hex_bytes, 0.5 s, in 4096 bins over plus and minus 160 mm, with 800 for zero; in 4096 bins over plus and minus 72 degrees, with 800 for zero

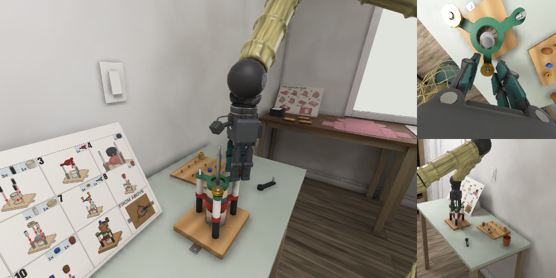R 85 254 449, -1 100 0, -16 0 99, 35. Base. Camera 423, 1 35 94, 100 -3 0

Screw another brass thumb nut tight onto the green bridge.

80080A7FB7FB8011BDAF6800800800
